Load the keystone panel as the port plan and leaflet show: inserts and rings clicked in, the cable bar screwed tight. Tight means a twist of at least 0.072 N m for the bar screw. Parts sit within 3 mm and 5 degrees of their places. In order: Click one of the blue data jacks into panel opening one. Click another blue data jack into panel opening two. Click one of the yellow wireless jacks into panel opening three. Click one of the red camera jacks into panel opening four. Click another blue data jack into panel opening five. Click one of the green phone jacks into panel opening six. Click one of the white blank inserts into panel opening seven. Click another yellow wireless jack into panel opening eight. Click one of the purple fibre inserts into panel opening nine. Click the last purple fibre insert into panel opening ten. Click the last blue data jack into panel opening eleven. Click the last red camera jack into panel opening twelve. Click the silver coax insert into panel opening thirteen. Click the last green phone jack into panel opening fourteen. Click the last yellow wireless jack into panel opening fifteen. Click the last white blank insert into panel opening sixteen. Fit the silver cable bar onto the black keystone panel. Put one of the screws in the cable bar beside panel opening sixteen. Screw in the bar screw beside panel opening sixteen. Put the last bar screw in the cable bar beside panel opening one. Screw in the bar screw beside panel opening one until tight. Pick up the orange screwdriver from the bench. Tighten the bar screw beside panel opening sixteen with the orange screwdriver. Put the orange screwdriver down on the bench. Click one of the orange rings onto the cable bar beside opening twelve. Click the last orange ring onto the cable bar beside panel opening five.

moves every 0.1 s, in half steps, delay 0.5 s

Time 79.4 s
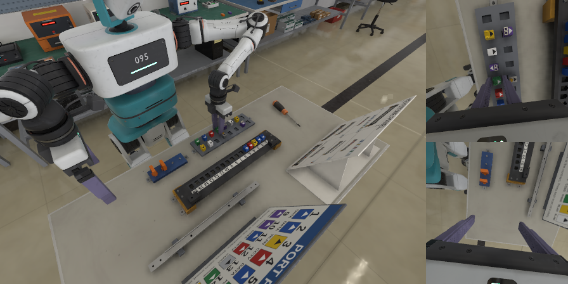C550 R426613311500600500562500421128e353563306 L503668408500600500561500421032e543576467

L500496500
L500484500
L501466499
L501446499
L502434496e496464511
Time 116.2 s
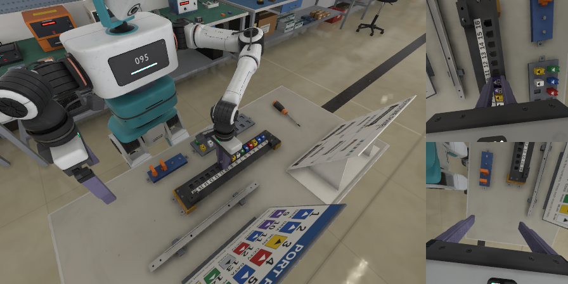C550 R426613311500600500562500421128e353563306 L507661355500600500439500579021e532574423

L497454508501514499500
L492454515500532500500
L488470526500556500500
L485488535500578500500
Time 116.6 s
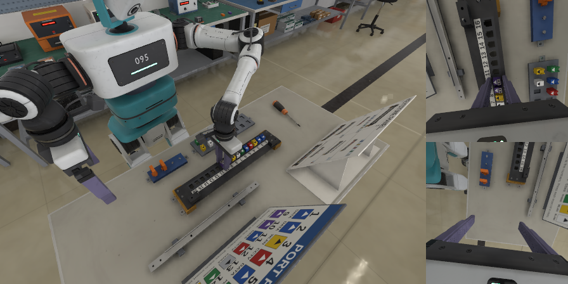C550 R426613311500600500562500421128e353563306 L507661355500600500439499579032e532574423

L482500540501590501500
L480502541501592501500
L482500543500592500500
L482500543500592500500
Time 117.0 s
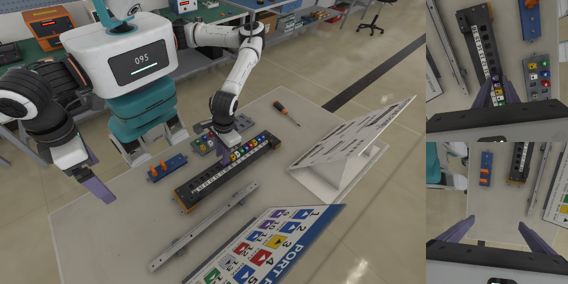C550 R426613311500600500562500421128e353563306 L506652357500600501449500586032e533570425

L479500543501594501500e507498520
L480502541501594501500e508496525
L480500541500592500500
L480500541500592500500
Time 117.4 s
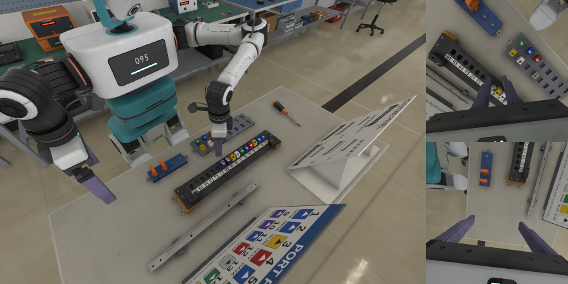C550 R426613311500600500562500421128e353563306 L503651365500600500511500599032e536570431

L480500541500592500500
L480500541503592500500
L480500541503592500500
L480500541500592500500e506498522
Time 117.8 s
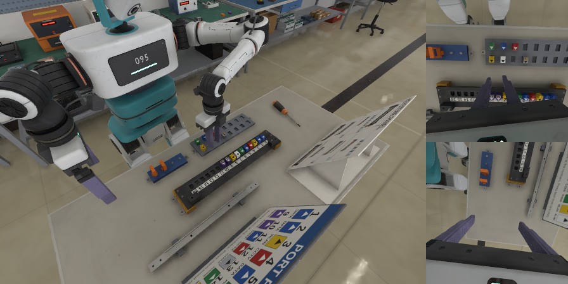C550 R426613311500600500562500421128e353563306 L498651374500600500573500568032e538569436

L480500541500592500500e506496522
L480502541501590501500e504498520
L484518533501572501500
L489534523501552501500
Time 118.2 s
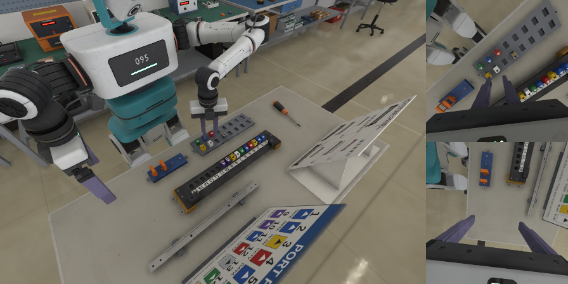C550 R426613311500600500562500421128e353563306 L494650383501600500600499504032e540570442

L495542512503528500500
L498540504500510500500
L500526500
L500508500
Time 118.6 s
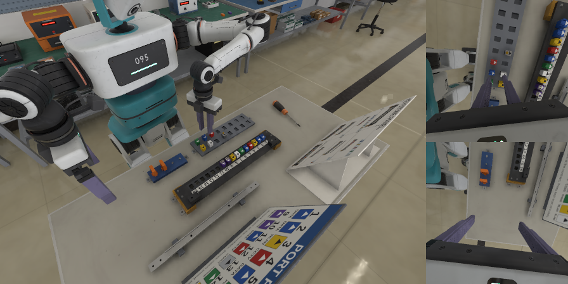C550 R426613311500600500562500421128e353563306 L490651393500600499579499439032e541570446

hold
hold
L499518499
L497534497500498500500
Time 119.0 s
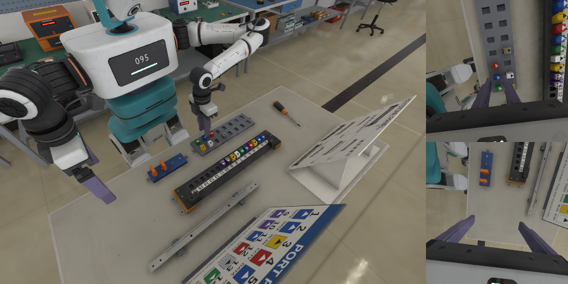C550 R426613311500600500562500421128e353563306 L488659396500600500561500421032e541575446

L499536499
L499528499
L500516500
hold
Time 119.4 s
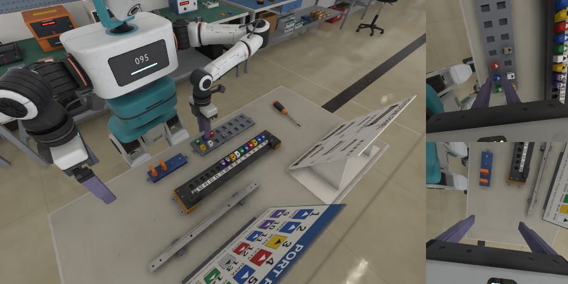C550 R426613311500600500562500421128e353563306 L488660396500600499561500421032e541576446

L500500500
L500500500500500500468
hold
hold
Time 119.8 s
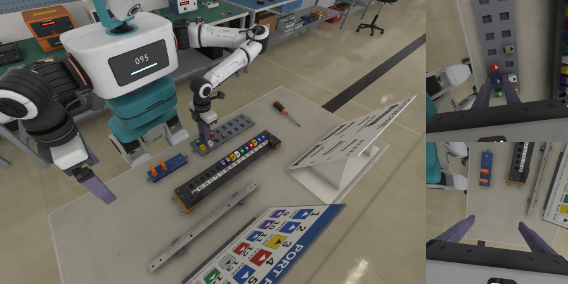C550 R426613311500600500562500421128e353563306 L488667395500600500562500421032e541580445

hold
hold
hold
L500498500
L500484500
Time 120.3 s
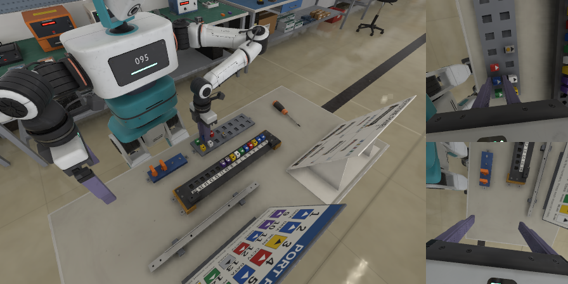C550 R426613311500600500562500421128e353563306 L488668395500600500562500421031e541580445

L500464500
L500444500
L502432496e496456501
L506444479
L513464457
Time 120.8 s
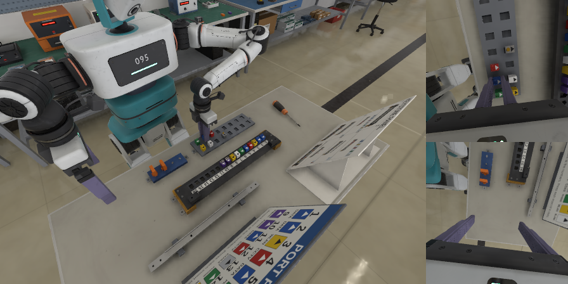C550 R426613311500600500562500421128e353563306 L488667395500600500562500421021e541580445

L523484432
L531494411
L533500401
L533500399
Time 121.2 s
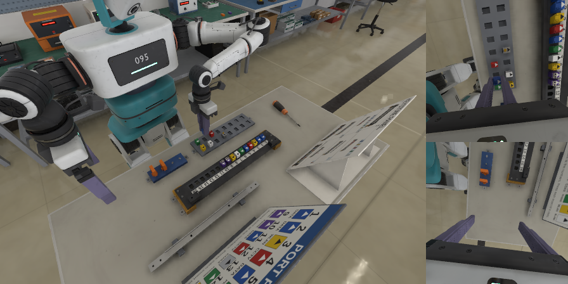C550 R426613311500600500562500421128e353563306 L488656395500600499562500421021e541574446

L534500400
L533502404
L526506421
L519514440
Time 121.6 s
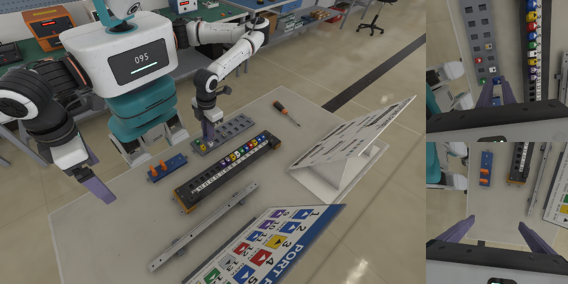C550 R426613311500600500562500421128e353563306 L493651378499600501562501421021e539571439

L513524467497500497500
L505532488
L500522497
hold
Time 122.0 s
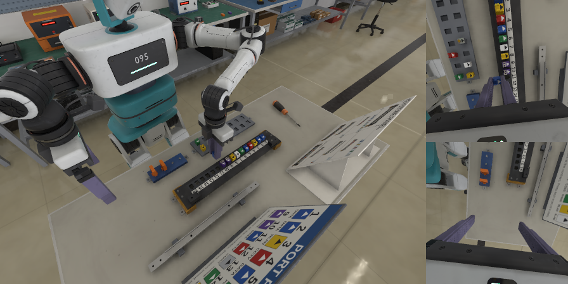C550 R426613311500600500562500421128e353563306 L500651357499600501562501421021e534573425

hold
L501510501
L500520500
L500524500
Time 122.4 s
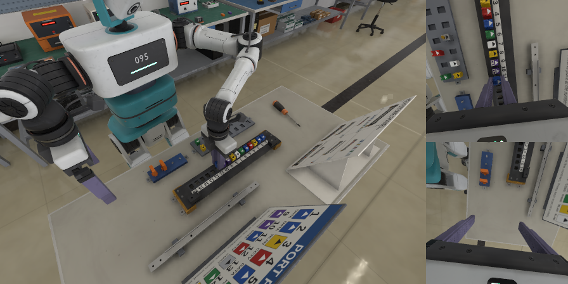C550 R426613311500600500562500421128e353563306 L502657351500600500562500421021e531577420

L500522500
L501526501
L501530501
L501528501
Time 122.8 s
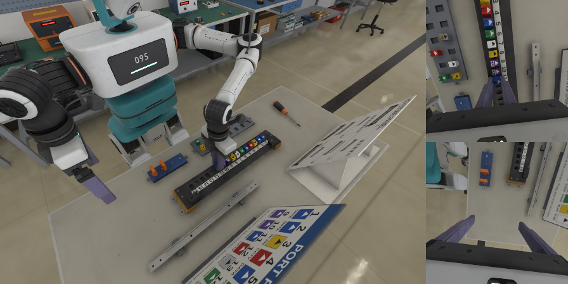C550 R426613311500600500562500421128e353563306 L503658351500600500562500421021e531577420

L501520501
Re501500501 L501510501e499496499
L501498501
L501496501
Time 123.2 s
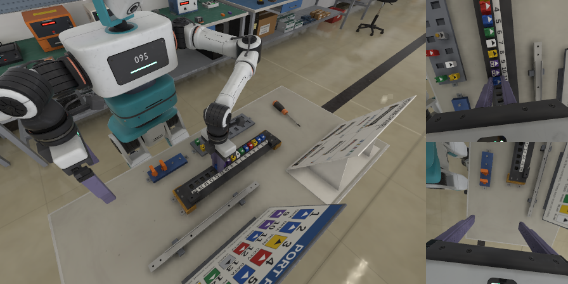C550 R426613311500600500562500421128e353563306 L502661351500600499562499421021e530579419

hold
hold
hold
L500500500500500500500
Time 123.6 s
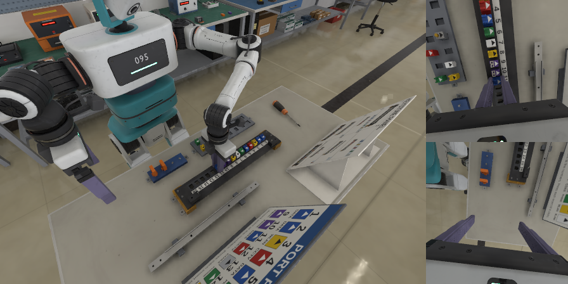C550 R426614311500600500562500421128e353563306 L502661351500600499562499421021e530579419

hold
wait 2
L500500500500500500511
hold
hold
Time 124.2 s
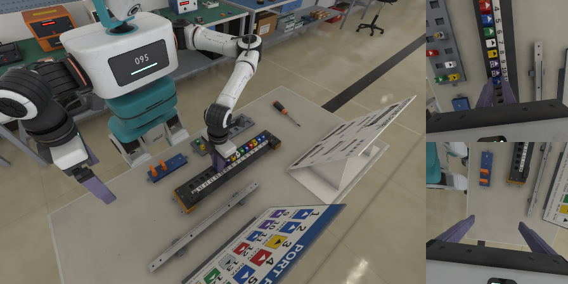C550 R426613311500600500562500421128e353563306 L502661351500600499562500421021e530579419

hold
L500498500
L500482500
L500462503
L499454514
L497454530
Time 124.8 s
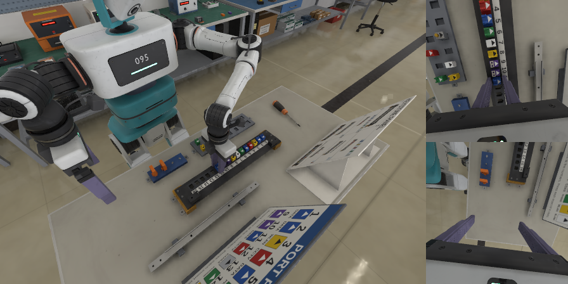C550 R426613311500600500562500421128e353563306 L502661351500600499562500421032e530579419

L492470555
L490488579
L489498593
L488500598
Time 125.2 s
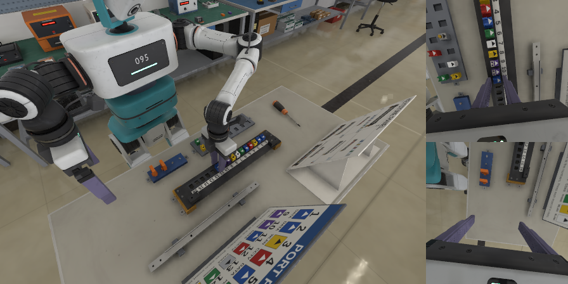C550 R426613311500600500562500421128e353563306 L503657351500600499562499421032e531576420

L487502603503500500500
L487502603
L488502598e514494570
L489504593
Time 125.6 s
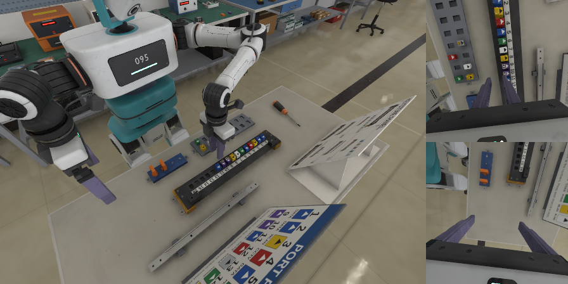C550 R426613311500600500562500421128e353563306 L501650363500600499562499421032e535572429

L490518573
L494536551
L497542527
L498540510
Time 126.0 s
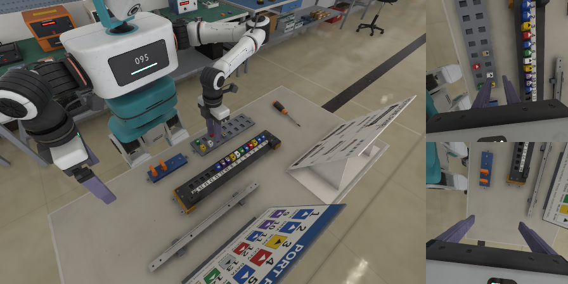C550 R426613311500600500562500421128e353563306 L498650384501600499562499421032e541572446

L499526501
hold
hold
L500516500
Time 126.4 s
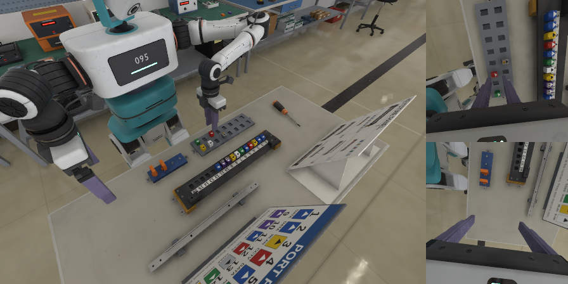C550 R426613311500600500562500421128e353562306 L496654401500600499562499421032e543573458

L499534499
L499536499500502500500
L499528501
L499516501
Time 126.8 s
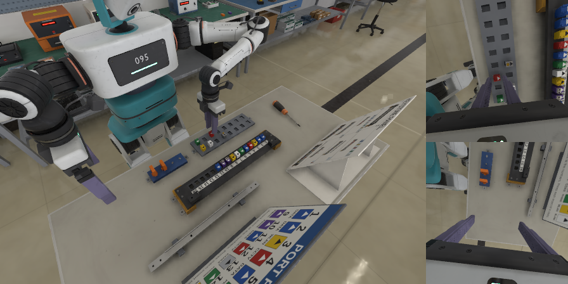C550 R426613311500600500562500421128e353562306 L496660402500600500562500421032e543576458

hold
hold
L500500500500500500468
hold
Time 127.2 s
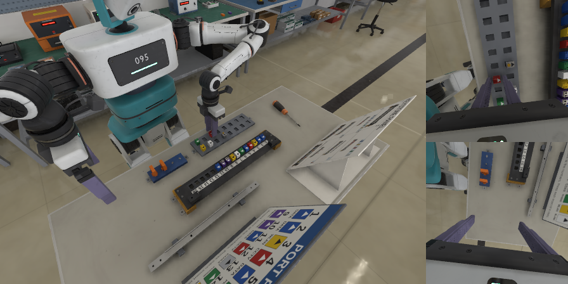C550 R426613311500600500562500421128e353562306 L496665402500600500562500421032e543579457

hold
hold
L500498500
L501484499
L501466499e499474501
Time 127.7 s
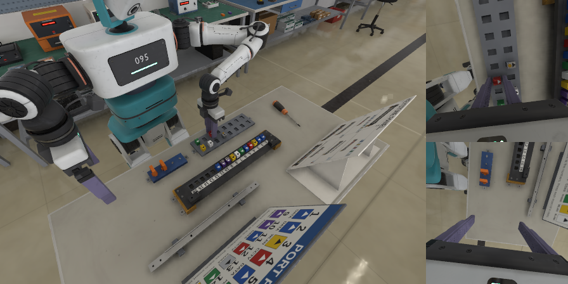C550 R426613311500600500562500421128e353562306 L495668402500600500561500421032e543581457

L500446500
L499436496
L500444482
L501460462
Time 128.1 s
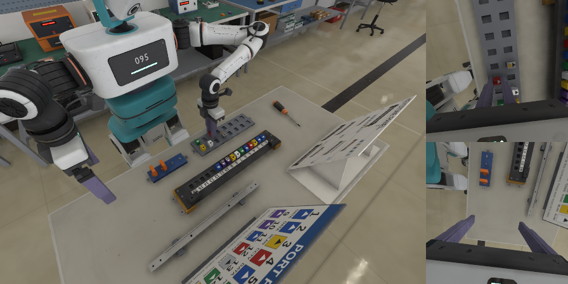C550 R426613311500600500562500421128e353562306 L495667402500600500561500421021e543581457

L502480436
L504494414
L505500403
L503500398
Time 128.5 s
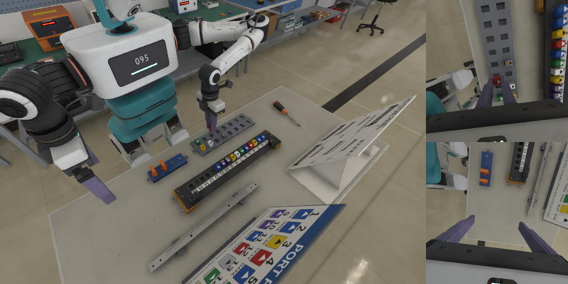C550 R426613311500600500562500421128e353563306 L496659401500600499561499421021e543574458

L503500398
L503500398e469500426
L503500398e465500427
L505502403
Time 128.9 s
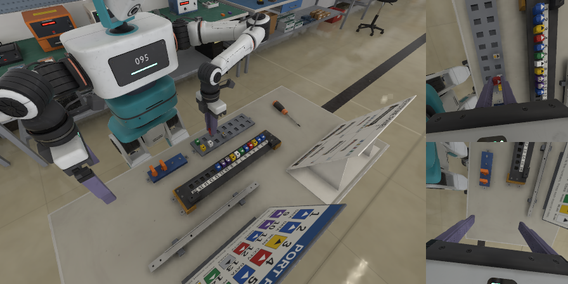C550 R426613311500600500562500421128e353563306 L496651388500600501561501421021e541572447

L503508422
L503514444
L503524468
L502530487
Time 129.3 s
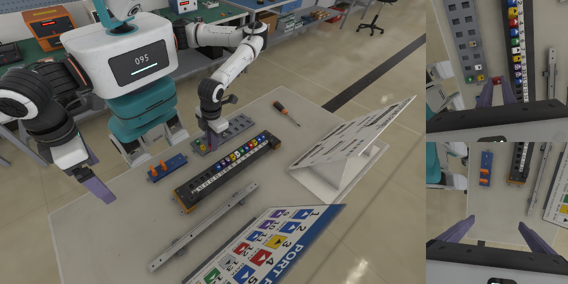C550 R426613311500600500562500421128e353563306 L497651366500600501561501421021e535572429

L501522499
hold
hold
hold
